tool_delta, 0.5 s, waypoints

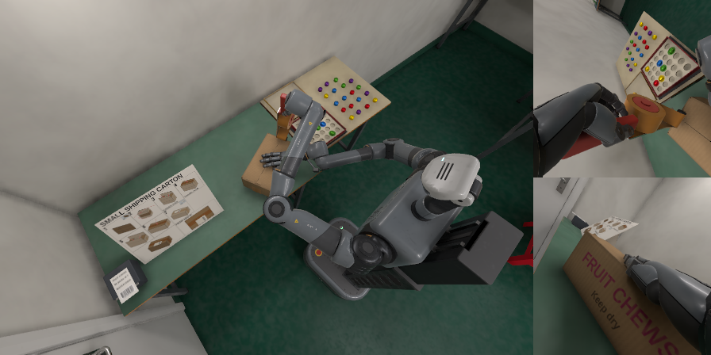R 35 1120 535, -48 88 -5, -87 -48 -7, 27, tips 54 104 74, 33 143 96, 6 154 101, -22 144 97. L 62 835 664, -48 85 22, -58 -12 -80, 16, tips 21 -30 124, 25 -65 124, 6 -60 122, -13 -53 117. Base. Camera 1968, -2 92 40, 100 2 0

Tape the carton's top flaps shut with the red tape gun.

R498495507503499500498t499501500i499496505m500499501r500499502 L507520503508498494485t499466485i498519493m500510495r501509495 B500500500
